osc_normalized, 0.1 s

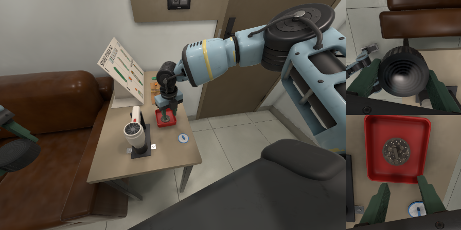R 552 -164 853, 0 0 -100, 13 -99 0, 44. L 451 259 1007, 0 1 -100, 87 -49 0, 68. Base. Head -23 48. Camera 202 -31 1262, 62 -27 -74, -40 -92 0

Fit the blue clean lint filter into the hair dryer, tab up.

[-0.137, -0.031, -0.006, 0.000, 0.000, 0.000, 0.20, 0.000, 0.000, 0.000, 0.000, 0.000, 0.000, -0.06, 0.000, 0.000, 0.000, 0.000, 0.000]
